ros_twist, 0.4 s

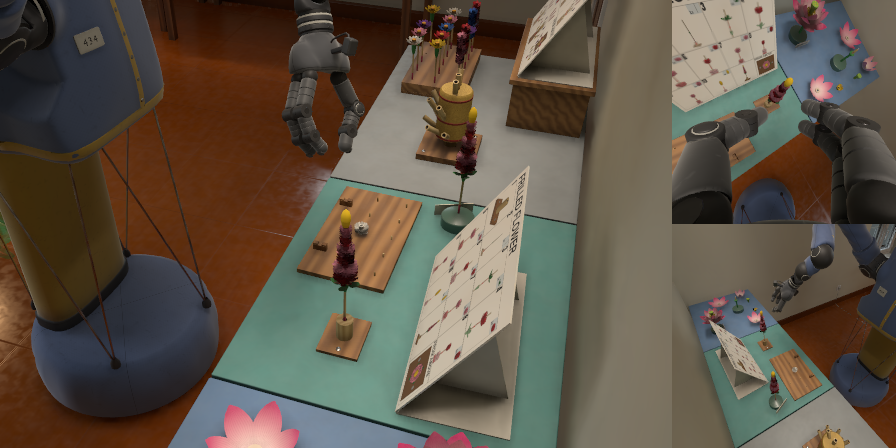R 783 -216 374, 34 -47 -81, -47 -84 28, 42, tips 0 -33 177, 15 32 178, -15 31 178. Camera 1182 -1127 981, -31 72 -62, 92 40 1

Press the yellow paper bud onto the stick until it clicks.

finished: true
